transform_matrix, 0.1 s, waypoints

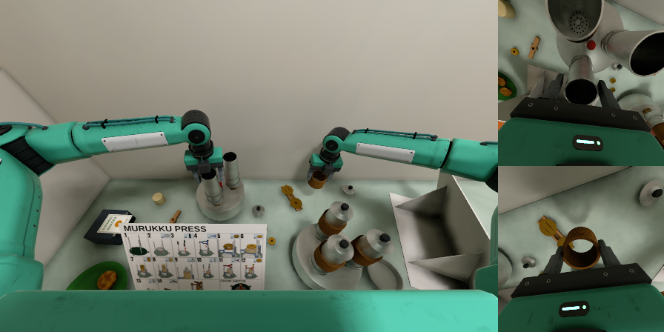R 590 -302 153, 0 0 -100, -11 -99 0, 66. L 501 136 263, -1 0 -100, 14 -99 0, 68. Base. Head 0 47. Camera 136 -1 720, 68 0 -73, 0 -100 0
right matrix: 0.994 -0.110 -0.001 0.590 -0.110 -0.994 0.004 -0.302 -0.002 -0.004 -1.000 0.153; gripper: 0.066
left matrix: 0.990 0.138 -0.006 0.501 0.138 -0.991 0.001 0.136 -0.006 -0.001 -1.000 0.263; gripper: 0.068
base: 0.000 0.000 0.000
head: -0.001 0.819

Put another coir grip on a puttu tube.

right matrix: 0.995 -0.103 -0.005 0.590 -0.103 -0.995 0.001 -0.294 -0.005 -0.001 -1.000 0.159
left matrix: 0.991 0.131 -0.003 0.501 0.131 -0.991 -0.002 0.136 -0.003 0.001 -1.000 0.267
head: -0.007 0.822
